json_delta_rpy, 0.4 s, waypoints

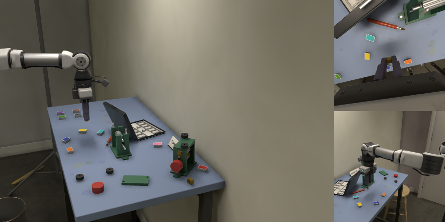R 711 219 114, 0 0 -100, -23 -97 0, 16. Base. Camera 304 -1002 603, 51 79 -35, 84 -54 0

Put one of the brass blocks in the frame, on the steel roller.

{"arm": {"position": {"x": 55.3, "y": -77.4, "z": 29.1}, "rotation": {"roll": 0.0, "pitch": 0.1, "yaw": 2.3}, "grip": 0.00}, "base": {"forward": 0.0, "left": 0.1, "turn_left": 0.0}}
